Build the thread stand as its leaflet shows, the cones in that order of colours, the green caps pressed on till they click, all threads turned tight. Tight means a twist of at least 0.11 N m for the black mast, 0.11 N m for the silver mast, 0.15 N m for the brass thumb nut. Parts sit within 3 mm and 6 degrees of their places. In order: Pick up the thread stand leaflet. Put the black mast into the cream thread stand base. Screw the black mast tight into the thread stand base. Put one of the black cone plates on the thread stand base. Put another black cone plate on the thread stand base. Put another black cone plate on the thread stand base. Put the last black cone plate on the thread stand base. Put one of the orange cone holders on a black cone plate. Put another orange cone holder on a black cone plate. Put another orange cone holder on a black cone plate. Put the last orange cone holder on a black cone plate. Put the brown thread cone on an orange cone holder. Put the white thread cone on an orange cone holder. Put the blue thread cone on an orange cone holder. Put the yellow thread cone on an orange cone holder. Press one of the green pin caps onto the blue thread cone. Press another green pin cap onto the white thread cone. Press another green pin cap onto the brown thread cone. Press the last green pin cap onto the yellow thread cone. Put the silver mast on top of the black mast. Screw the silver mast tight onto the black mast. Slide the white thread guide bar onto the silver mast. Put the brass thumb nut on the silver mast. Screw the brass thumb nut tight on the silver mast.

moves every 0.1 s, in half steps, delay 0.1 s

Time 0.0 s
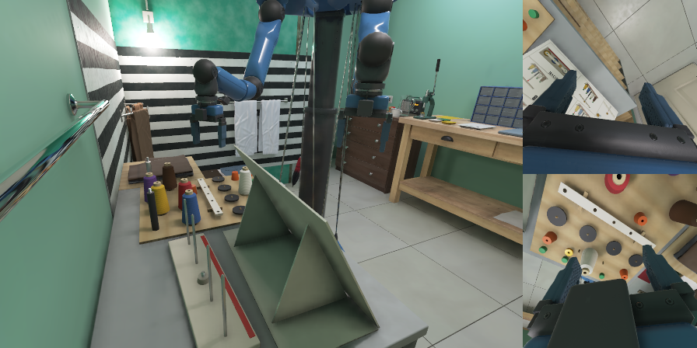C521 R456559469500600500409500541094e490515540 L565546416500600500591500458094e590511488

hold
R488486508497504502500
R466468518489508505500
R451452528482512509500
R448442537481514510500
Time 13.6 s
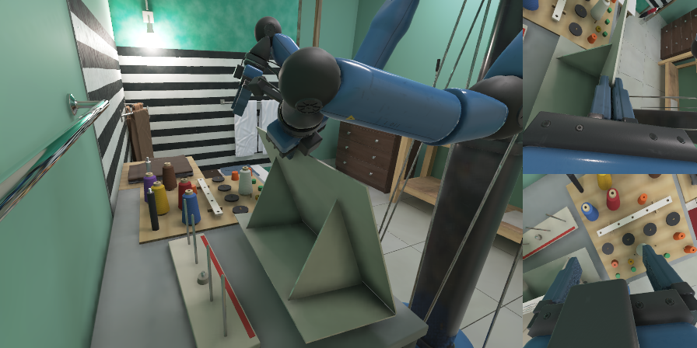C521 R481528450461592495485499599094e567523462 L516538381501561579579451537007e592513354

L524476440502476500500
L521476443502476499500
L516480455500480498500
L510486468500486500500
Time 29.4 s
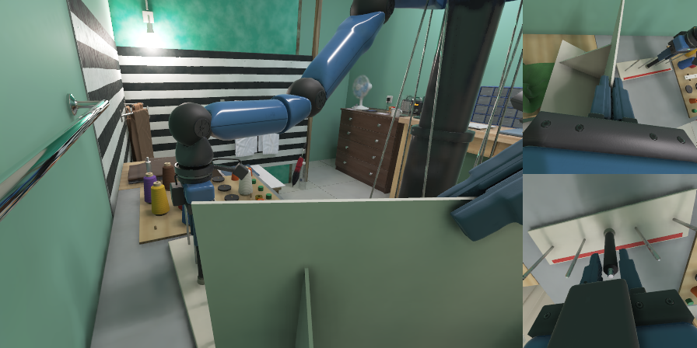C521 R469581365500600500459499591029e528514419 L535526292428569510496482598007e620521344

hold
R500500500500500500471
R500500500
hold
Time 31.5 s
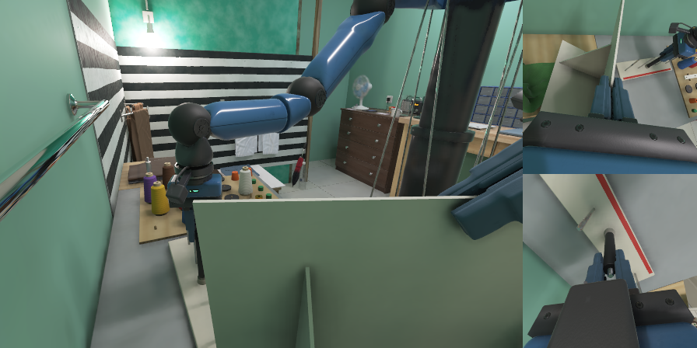C521 R469581365500600500600500500019e527514419 L535525292428569510496482598007e621521344

R500500500499590502500
R500500500499554502500
R500500500500518500500
hold
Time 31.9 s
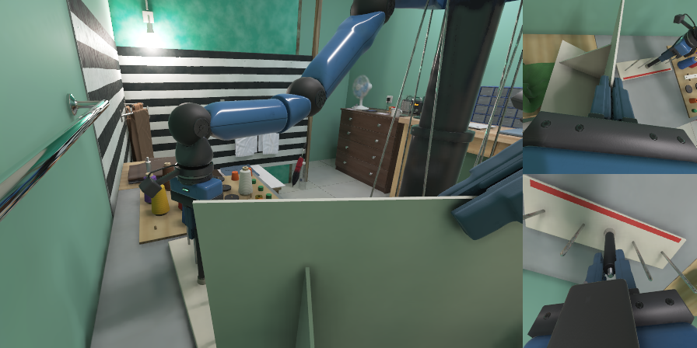C521 R469581365500600500583500444019e527514419 L535525292428569510496482598007e620521344

hold
R500500500499500502510
hold
hold
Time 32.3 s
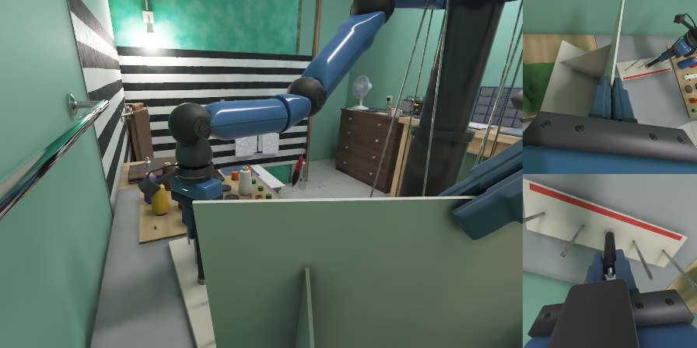C521 R469581365500600500582500443019e527514419 L535525292428569510496482598007e620521344

hold
R502498501500492500500
R502498501500454500500
R500498500500412500500
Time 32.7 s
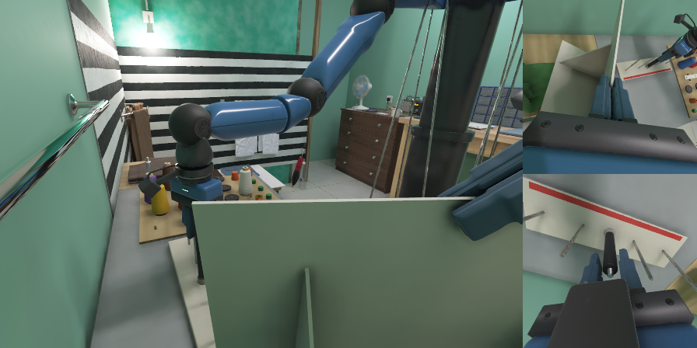C521 R469581365500600500583500445029e528514419 L535526292428569510496482598007e621521344

R499498502500394500500
R499498502500392500500
R502500501500392500500
R502498501500392500500
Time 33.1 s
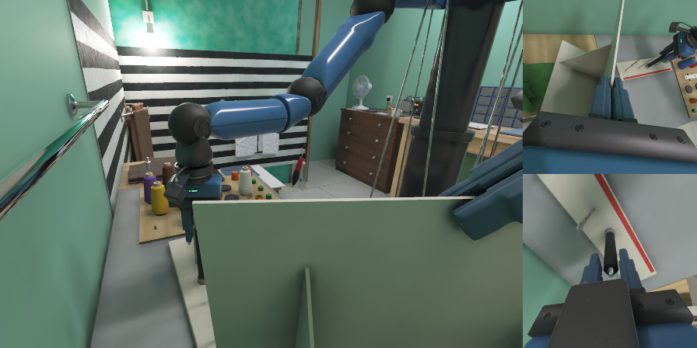C521 R469581365500600500599500517029e527514419 L535525292428569510496482598007e620521344

R502498501500392500500
R502498501500394500500
R502500501500392500500
R500500500500392500500
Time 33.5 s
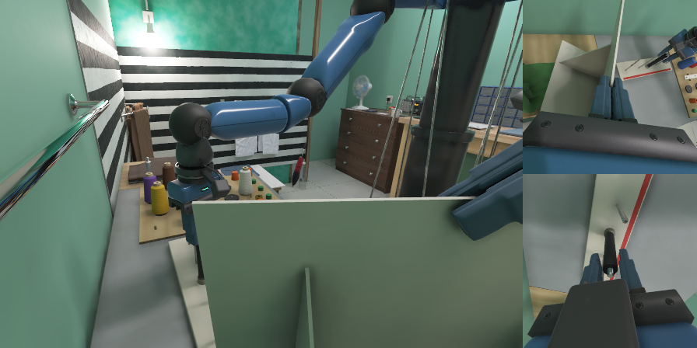C521 R469581365500600500554500584029e528515420 L535525292428569510496482598007e620521344

R500498500500392500500
R500498500500392500500
R502498501500392500500
R500498503502392501500
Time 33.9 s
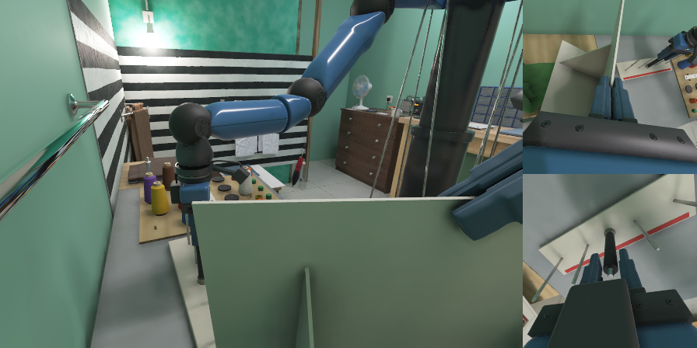C521 R469581365500600500474500596029e528514419 L535526292428569510496482598007e620521344

R500500503502392501500
R502500501501392498500
R500498500501392498500
R500498500500392500500
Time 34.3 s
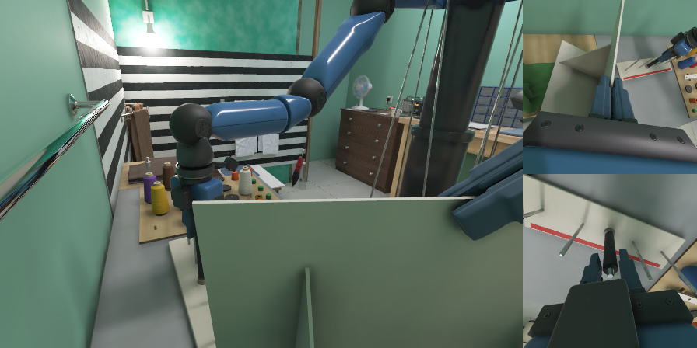C521 R470581365500600500411500545029e528514419 L535525292428569510496482598007e620521344

R502498501500392500500
R502498501500392500500
R500498500500392500500
R500500500500392500500
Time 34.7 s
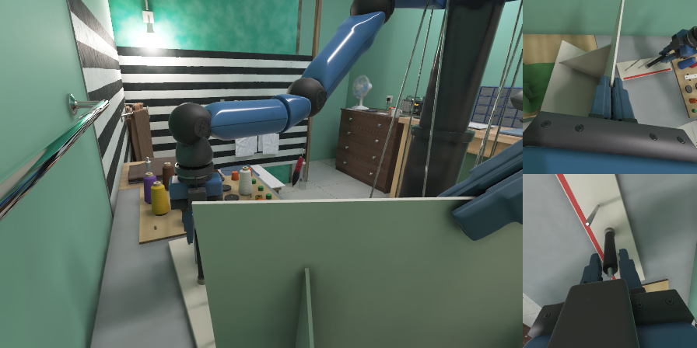C521 R469581365500600500407500464029e528514419 L535526292428569510496482598007e620521344

R502500501500392500500
R502498501500392500500
R502498501500392500500
R500498500500392500500
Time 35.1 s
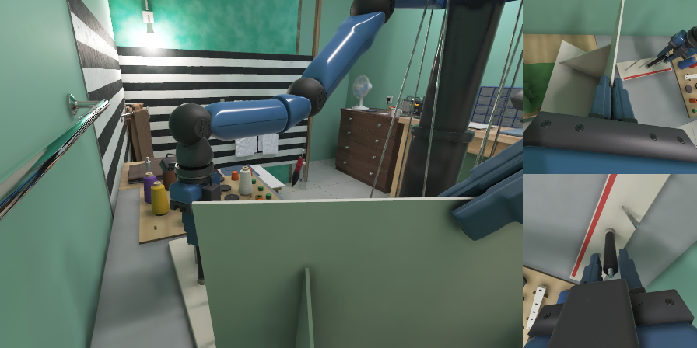C521 R469581365500600500465500406029e528514419 L535526292428569510496482598007e620521344

R499500502500392500500
R499498502500400500500
R502498501500440500500
R502498501500480500500
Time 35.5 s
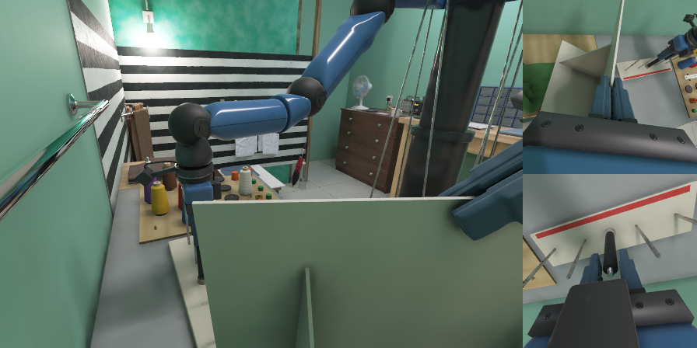C521 R469581365500600500544500410029e527514419 L535525292428569510496482598007e620521344

R502500501
hold
R500498500500500500471
hold
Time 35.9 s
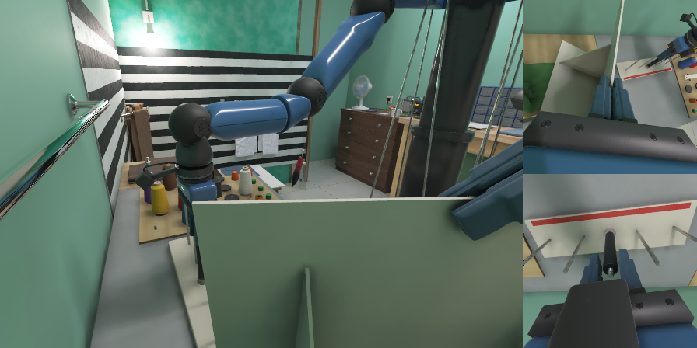C521 R469581365500600500552500414029e527514419 L535525292428569510496482598007e620521344

hold
R502500501
hold
hold
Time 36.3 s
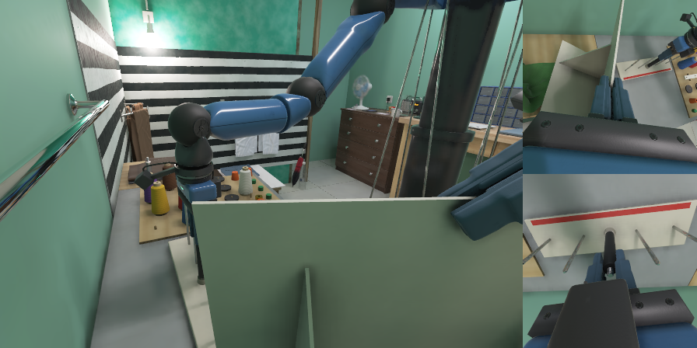C521 R469581365500600500552500414019e527514419 L535525292428569510496482598007e620521344

R502500501500508500500
R502500501500548500500
R502500501500588500500
R502500501499604502500
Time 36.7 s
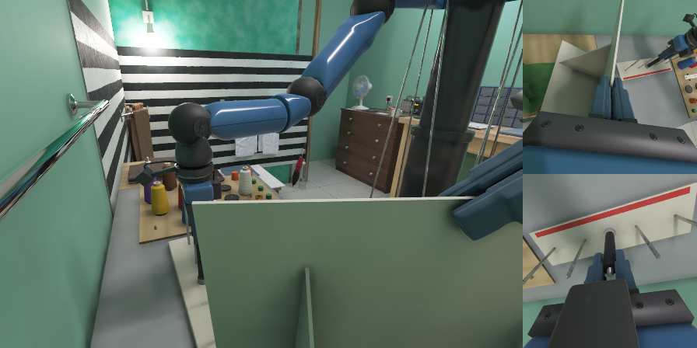C521 R469581365500600500528500404019e527514419 L535525292428569510496482598007e620521344

R502500501499608502500
R502500501500608500500
R502500501500608500500
R502500501500608500500
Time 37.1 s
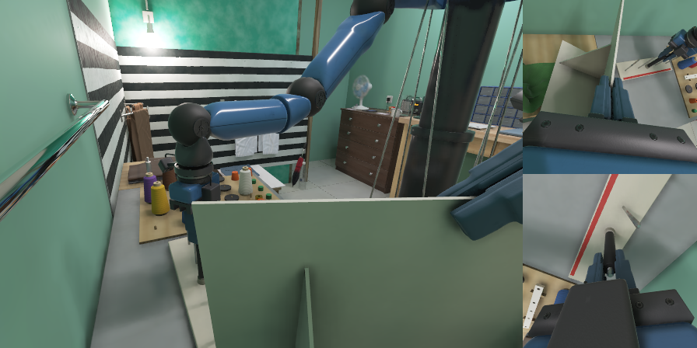C521 R469581365500600500448500414019e527514419 L535525292428569510496482598007e620521344

R500500500500608500500
R500500500500608500500
R500500500499608502500
R500500500499608502500
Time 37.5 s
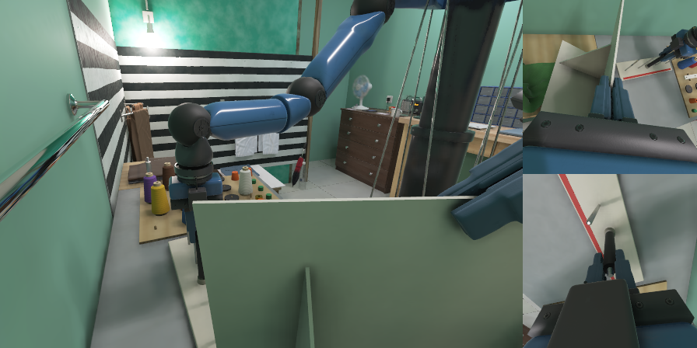C521 R469581365500600500402500481019e527514419 L535525292428569510496482598007e620521344

R500500500500608500500
R500500500500608500500
R500500500500608500500
R500500500502608501500
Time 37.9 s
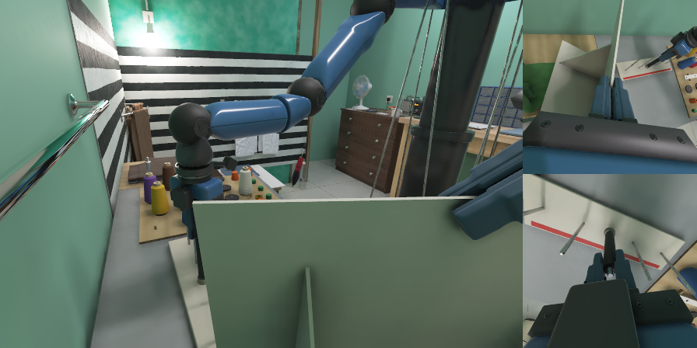C521 R469581365500600500420500560019e527514419 L536525292428569510496482598007e621521344

R500500500502608501500
R500500500500608500500
R499500502499608502500
R499500502502608501500
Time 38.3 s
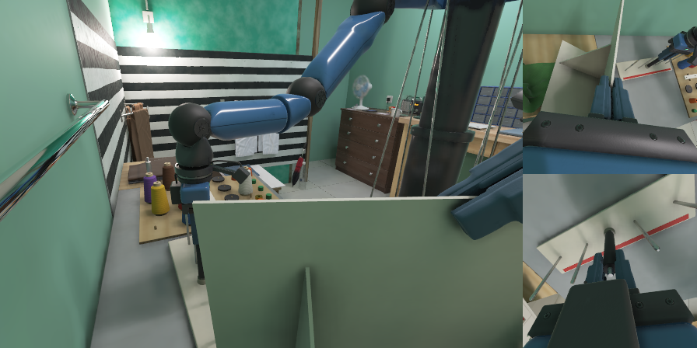C521 R470581365500600500492500600019e527514419 L535525292428569510496482598007e620521344

R499500502500608500500
R499500502499608502500
R499500502502608501500
R499500502502608501500
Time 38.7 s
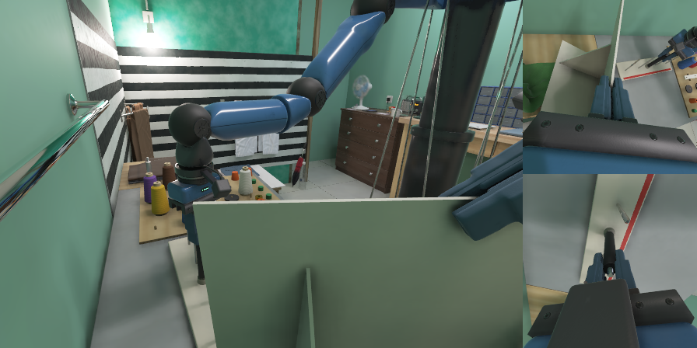C521 R470581365500600500568500573019e527514419 L536525292428569510496482598007e621521344

R500500503500608503500
R500500503500608503500
R500500503502608501500
R500500503500608500500
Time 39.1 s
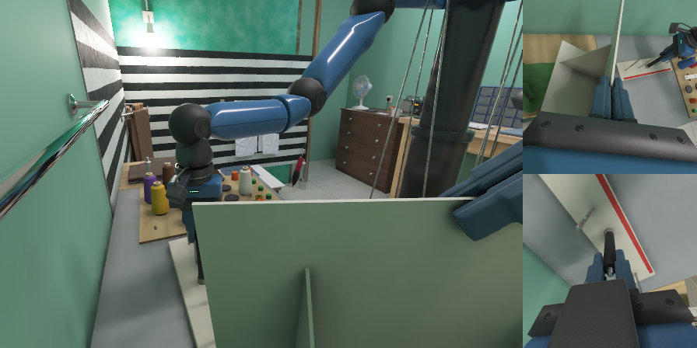C521 R469581365500600500600500498019e527514419 L535526292428569510496482598007e621521344

R500500503500600500500
R502500501502562501500
hold
hold
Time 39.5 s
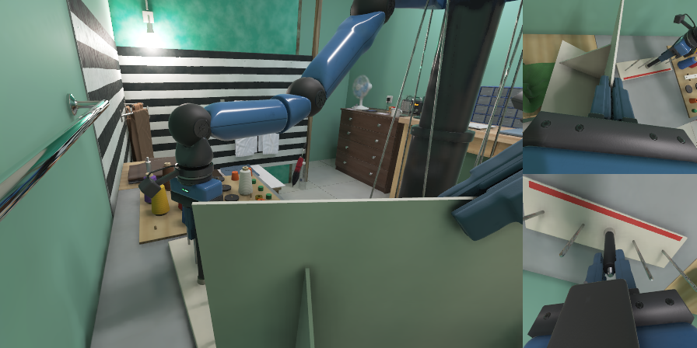C521 R469581365500600500582500443019e527514419 L535526292428569510496482598007e620521344

hold
R500500503500500500510
hold
hold
hold
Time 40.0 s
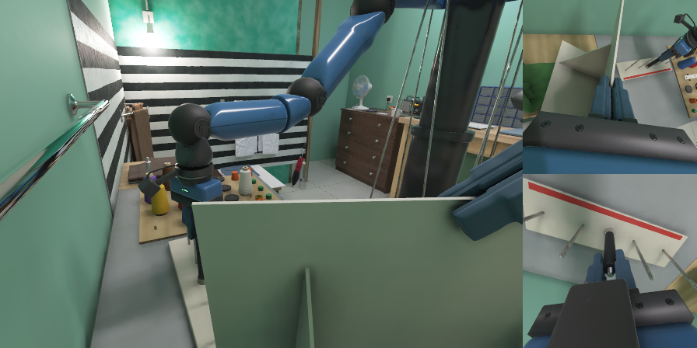C521 R469581365500600500582500443019e527514419 L535526292428569510496482598007e620521344

hold
R500498500
R500498500500492500500
R500498500500454500500
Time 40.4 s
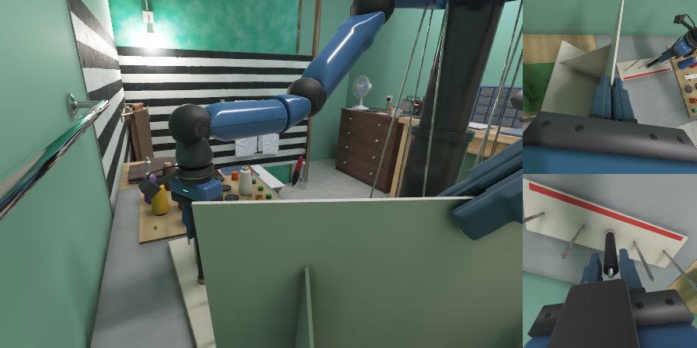C521 R469581365500600500582500443029e527514420 L535525292428569510496482598007e620521344

R500498500500414500500
R502498501500396500500
R502498501500392500500
R502500501500392500500
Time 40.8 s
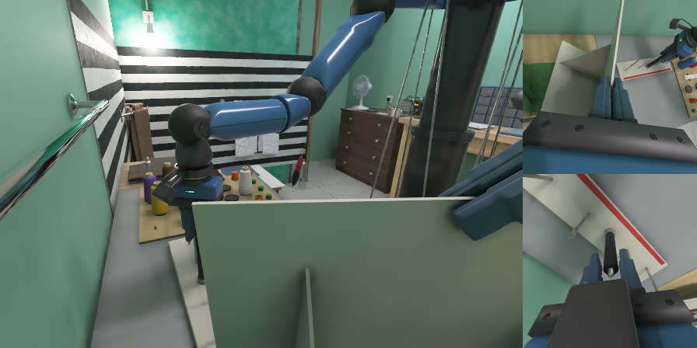C521 R469581365500600500600500495029e527514419 L535526292428569510496482598007e620521344

R500498500500392500500
R500498500500392500500
R500498500500392500500
R502500501500392500500
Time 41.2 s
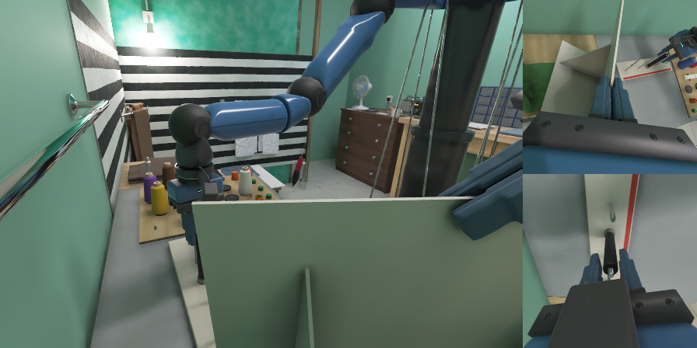C521 R469581365500600500570500571029e527514419 L535525292428569510496482598007e620521344

R502500501500392500500
R502498501500392500500
R500498500500392500500
R500498500500392500500
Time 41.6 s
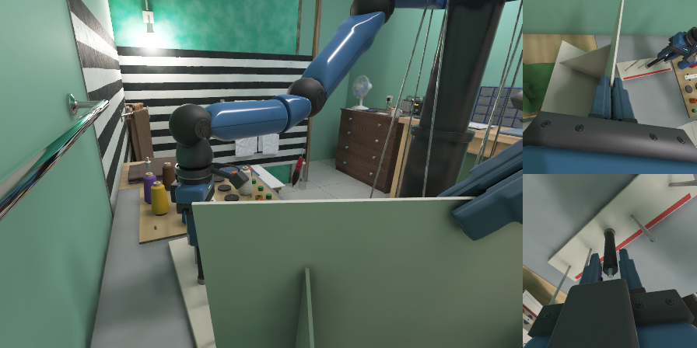C521 R469581365500600500494500600029e528515419 L535525292428569510496482598007e620521344

R502498501500392500500
R500500503502392501500
R499500502502392501500
R500498500501392498500
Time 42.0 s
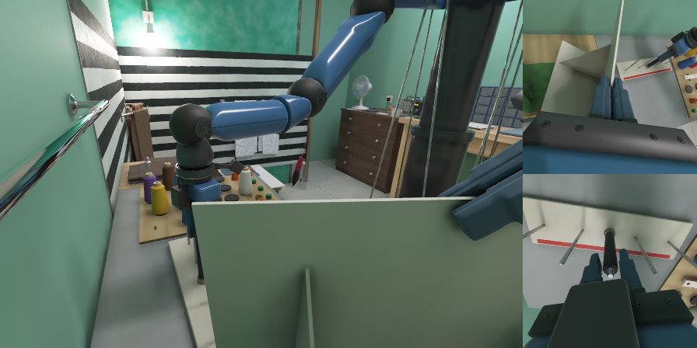C521 R469581365499600500422499562029e528515420 L535526292428569510496482598007e620521344

R502498501501394498500
R502498501500394500500
R502500501500392500500
R502498501500392500500
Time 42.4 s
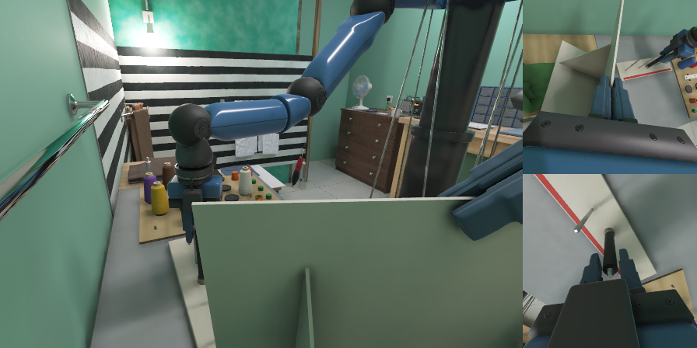C521 R469581365500600500401500484029e527514419 L535526292428569510496482598007e620521344

R500498500500392500500
R500500500500392500500
R502498501500392500500
R502498501500392500500
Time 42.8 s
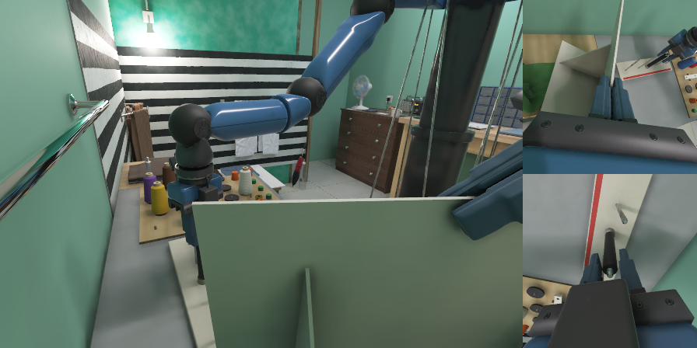C521 R469581365500600500445500416029e527514419 L535525292428569510496482598007e620521344

R500500500500392500500
R500498500500392500500
R500498503500400500500
R500500503500438500500
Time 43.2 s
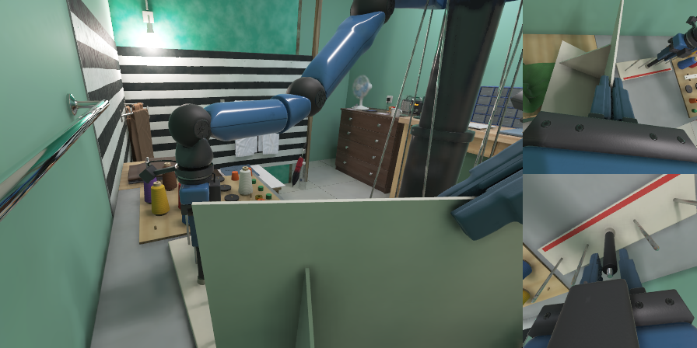C521 R469581365500600500526500403029e527514419 L535525292428569510496482598007e620521344

R502500501500480500500
hold
hold
R500498500500500500471
hold
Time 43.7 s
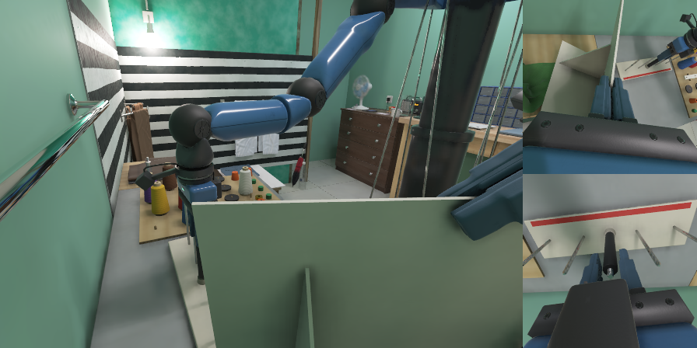C521 R469581365500600500551500414029e528514419 L535525292428569510496482598007e620521344

hold
hold
hold
hold
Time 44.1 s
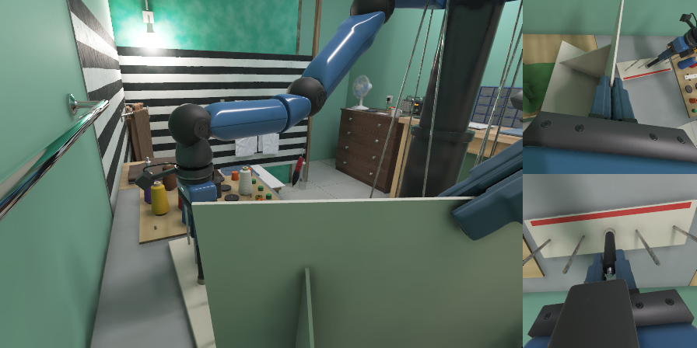C521 R469581365500600500551500414019e527514419 L535525292428569510496482598007e620521344

R502500501500508500500
R502500501500546500500
R502500501500588500500
R502500501500606500500
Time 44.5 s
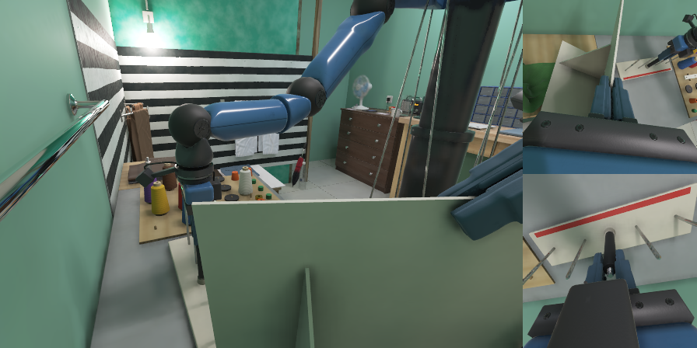C521 R469581365500600500528500404019e527514419 L535525292428569510496482598007e620521344

R502500501500608500500
R502500501500606500500
R502500501499606502500
R502500501499608502500
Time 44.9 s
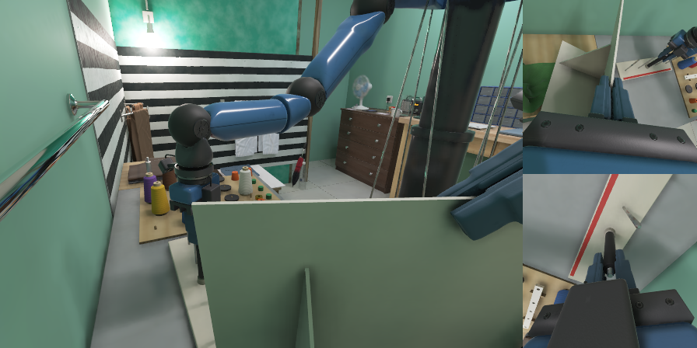C521 R469581365500600500448500414019e527514419 L535525292428569510496482598007e620521344

R500500500500608500500
R500500500500608500500
R500500500499608502500
R500500500500608500500
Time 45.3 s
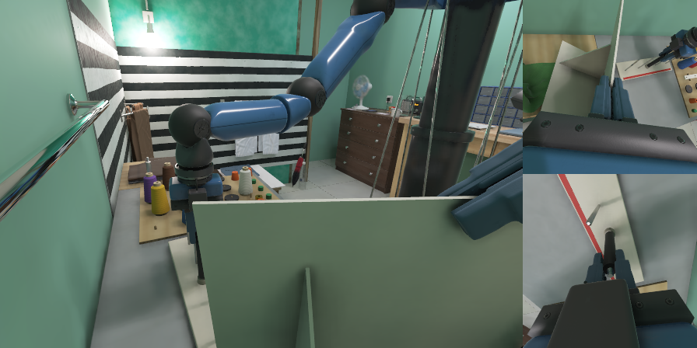C521 R469581365500600500402500481019e527514419 L536525292428569510496482598007e620521344

R500500500500608500500
R500500500500608500500
R500500500500608500500
R500500500500608500500
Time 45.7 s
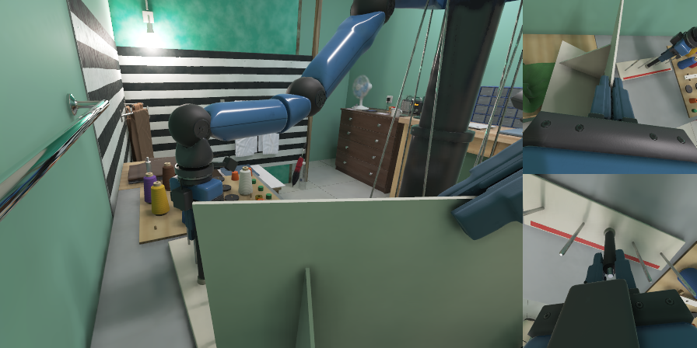C521 R469581365500600500420500560019e527514419 L536525292428569510496482598007e620521344

R500500500500608500500
R500500500500608500500
R500500500502608501500
R500500500502608501500
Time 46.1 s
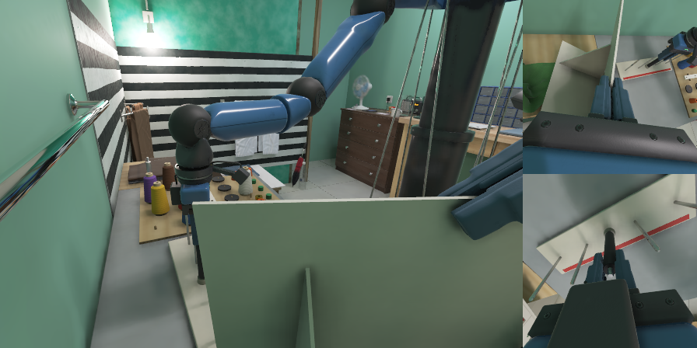C521 R470581365500600500491500600019e527514419 L535525292428569510496482598007e620521344

R499500502500608500500
R499500502499608502500
R499500502502608501500
R499500502500608500500
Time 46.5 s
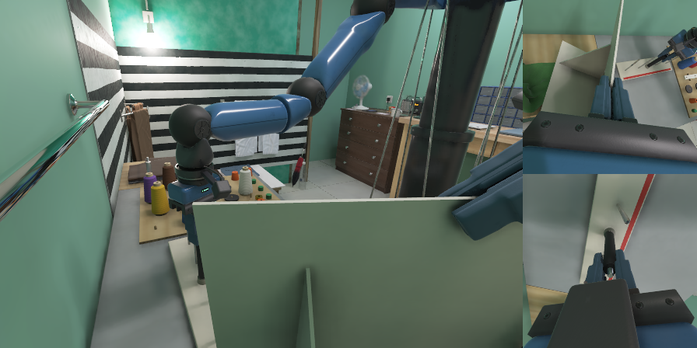C521 R469582365500600500575500566019e527514419 L536525292428569510496482598007e621521344

R500500503499608502500
R500500500502608501500
R500500500500608500500
R500500503499608502500
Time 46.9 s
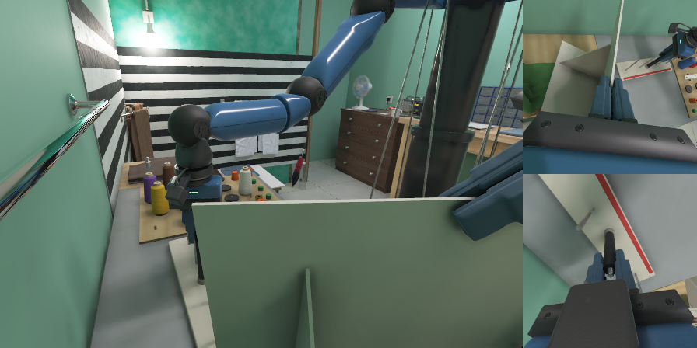C521 R469582365500600500600500498019e527514419 L535525292428569510496482598007e621521344

R500500503500600503500
R502500501502562501500
hold
hold
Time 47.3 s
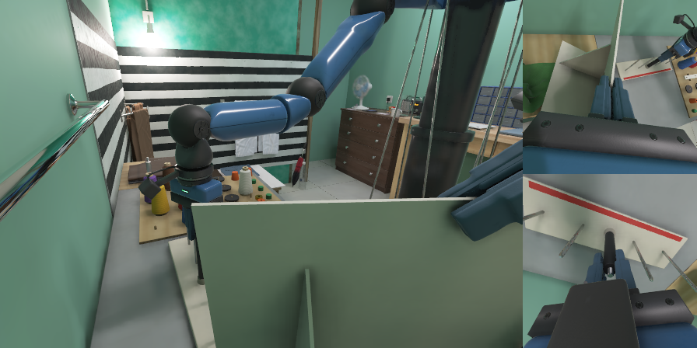C521 R469582365500600500582500443019e527514419 L535526292428569510496482598007e620521344

R500500503500500500500
hold
hold
R502500501500500500510
hold
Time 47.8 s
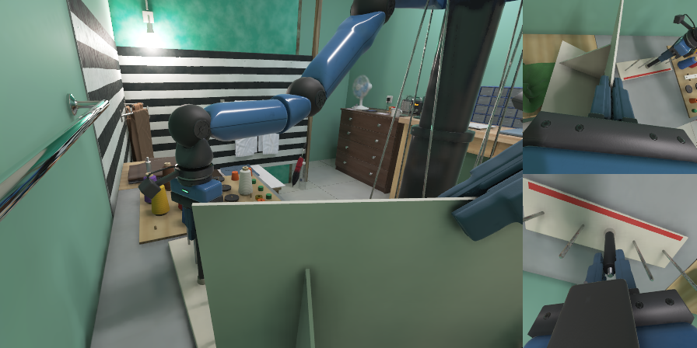C521 R469582365500600500582500443019e527514419 L535526292428569510496482598007e620521344

hold
hold
hold
hold
R500498500500492500500
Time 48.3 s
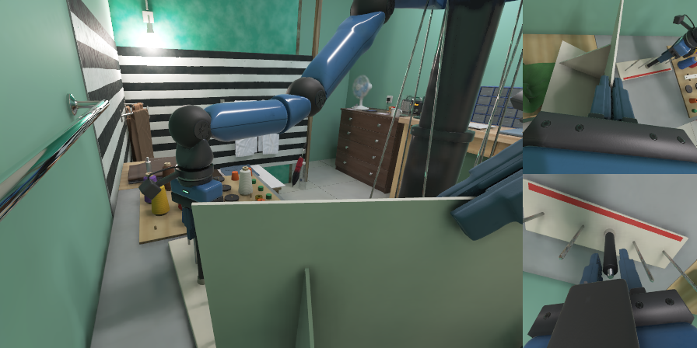C521 R470582365500600500582500443029e527514419 L535526292428569510496482598007e620521344

R500498500500456500500
R499498502500416500500
R499498502500400500500
R500498500500398500500
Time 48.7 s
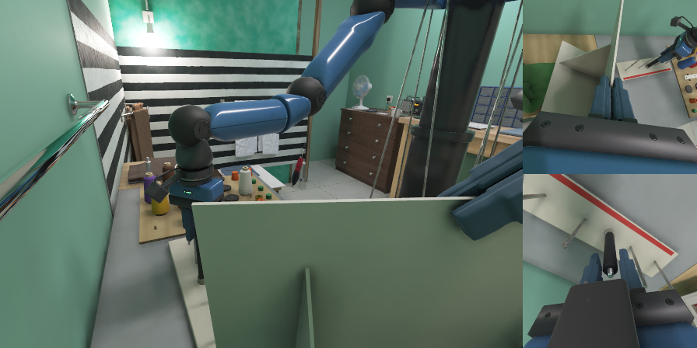C521 R469582365500600500597500474029e527514419 L535525292428569510496482598007e620521344

R502498501500396500500
R502498501500396500500
R502500501500396500500
R502500501500396500500
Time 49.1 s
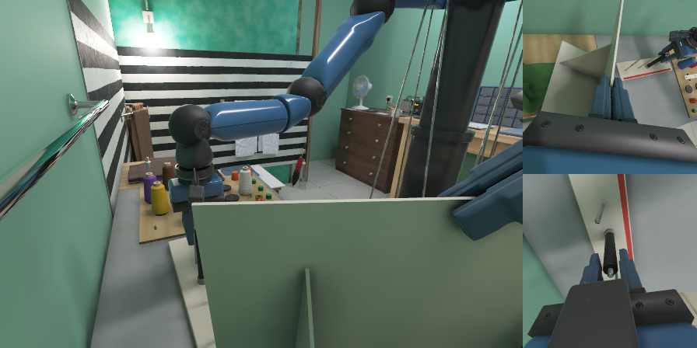C521 R469582365500600500586500551029e527514419 L535525292428569510496482598007e620521344

R500498500500398500500
R500498500500396500500
R502498501500396500500
R502500501501398498500
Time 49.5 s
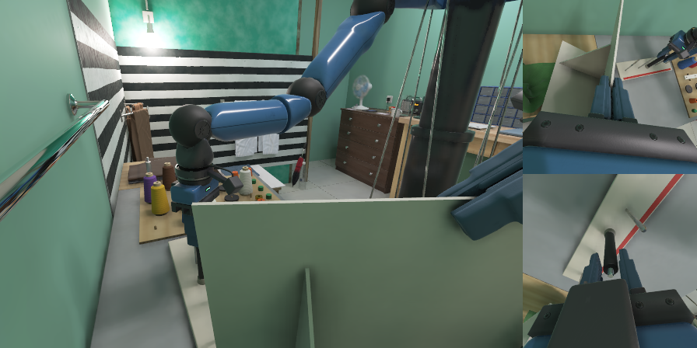C521 R469582365499600500523500597029e528514419 L535525292428569510496482598007e620521344

R500498500501396498500
R500498500500396500500
R500500503500398500500
R500500503500398500500
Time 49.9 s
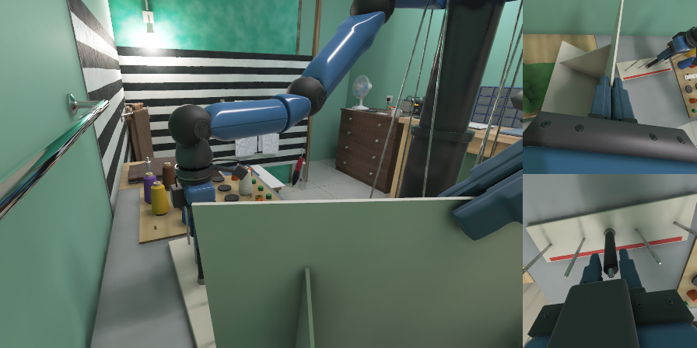C521 R469582365500600500446500584029e527514419 L535526292428569510496482598007e620521344

R502498501500396500500
R502498501500396500500
R500498500500398500500
R500498500500396500500
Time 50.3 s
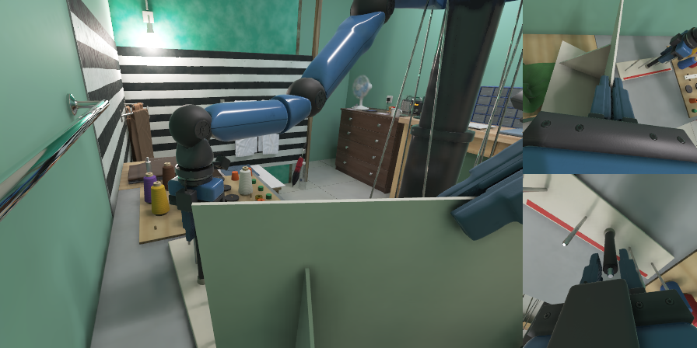C521 R469582365500600500402500520029e528514419 L535525292428569510496482598007e620521344

R500498500500396500500
R502500501500396500500
R502500501500398500500
R502498501502398501500
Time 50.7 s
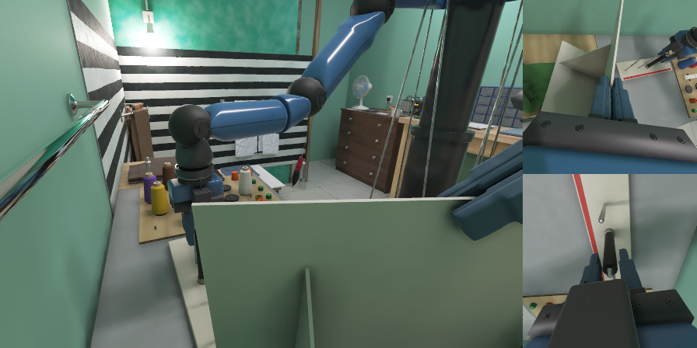C521 R469582365500600500418500443029e527514419 L535526292428569510496482598007e620521344

R500498500502396501500
R500500500500396500500
R499498502500396500500
R500498503500404500500
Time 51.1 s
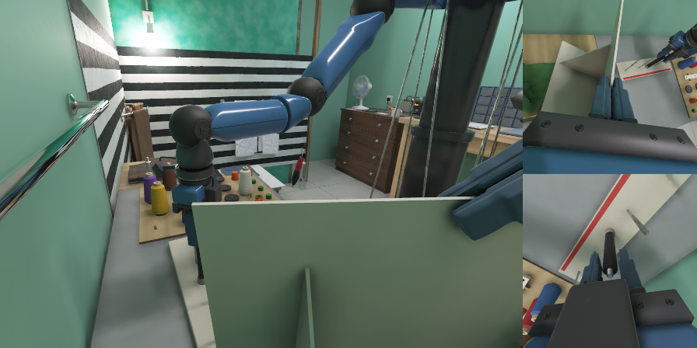C521 R469582365500600500484500401029e527514419 L535525292428569510496482598007e620521344

R502498501500442500500
R502500501500480500500
hold
hold
